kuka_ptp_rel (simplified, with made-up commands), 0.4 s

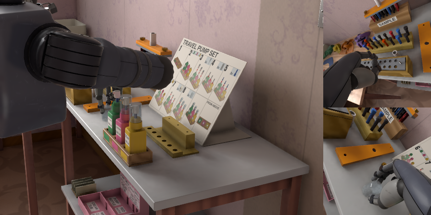R joints 73 -12 -95 80 -144 77 -100, 477 219 865, 2 1 -100, 95 31 2, 30, tips 14 21 125, 24 65 126, 6 67 126, -10 40 66, -21 40 59. L joints 118 99 -108 120 69 -71 38, 440 471 1023, -1 0 -100, -97 -25 1, 0, tips 33 -78 95, 29 -110 121, 5 -41 64, -10 -38 59, -22 -37 55. Torso joints 681. Base. Camera -430 -1013 1413, 65 68 -34, 73 -68 1

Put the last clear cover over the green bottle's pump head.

R: PTP_REL {A1 0.24, A2 0.05, A3 0.17, A4 0.15, A5 0.21, A6 0.16, A7 -0.08}
R: GRIP(12.9)
R: SET_thumb({thumb_x 1.9, thumb_y 13.1, thumb_z -3.4})
R: SET_index({index_x -1.1, index_y -4.4, index_z -2.3})
R: SET_middle({middle_x 0.0, middle_y -4.1, middle_z -2.4})
R: SET_ring({ring_x 0.0, ring_y 0.0, ring_z -4.3})
R: SET_little({little_x 0.5, little_y 0.0, little_z -2.3})
